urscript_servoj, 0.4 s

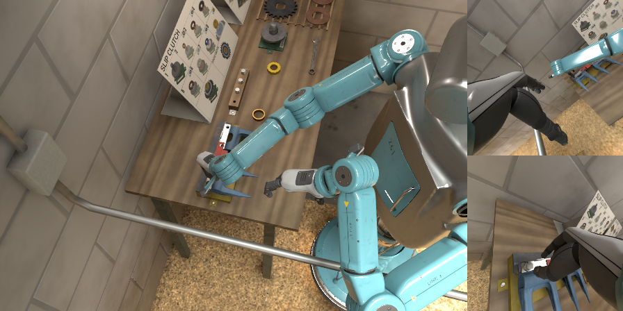R joints 61 2 -52 45 6 -94 99, 604 -186 961, 1 0 -100, 38 -92 0, 12, tips 15 28 125, 15 66 125, 6 43 73. L joints 82 24 -50 122 64 -108 55, 408 61 1263, 0 0 -100, -90 43 0, 96, tips 15 12 123, 21 -106 124, 4 -107 125. Torso joints 430. Base. Camera 584 468 2256, -5 -48 -88, -98 18 -5
servoj([1.0605, 0.0330, -0.9153, 0.7784, 0.1101, -1.6473, 1.7288]) # right
rq_move(222) # right
set_thumb([0.015, 0.028, 0.125]) # right
set_index([0.015, 0.066, 0.125]) # right
set_middle([0.006, 0.043, 0.073]) # right
servoj([1.4294, 0.4276, -0.8761, 2.1271, 1.1144, -1.8774, 0.9526]) # left
rq_move(0) # left
set_thumb([0.015, 0.012, 0.123]) # left
set_index([0.021, -0.106, 0.124]) # left
set_middle([0.004, -0.107, 0.125]) # left
set_torso([0.430])
set_base([0.000, 0.000, 0.0000])

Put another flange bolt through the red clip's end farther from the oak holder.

servoj([0.8862, 0.3705, -0.8592, 1.2754, 0.1610, -1.7486, 1.6424]) # right
rq_move(224) # right
set_index([0.015, 0.067, 0.125]) # right
set_middle([0.006, 0.043, 0.074]) # right
set_base([0.000, 0.000, 0.0004])
